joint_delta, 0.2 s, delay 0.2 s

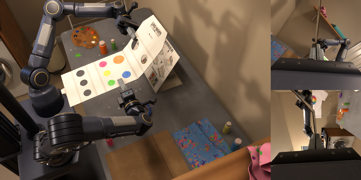R joints 15 24 6 108 67 83 -46, 423 -75 455, -1 100 1, 7 1 -100, 1. L joints 31 43 47 72 41 72 -57, 557 82 529, 0 -100 -1, -76 -1 65, 1. Torso joints 590. Base. Camera 298 -717 1250, 17 58 -80, 93 -37 -8

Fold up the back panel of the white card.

R495501496498504496559499 L569466579581492470230499
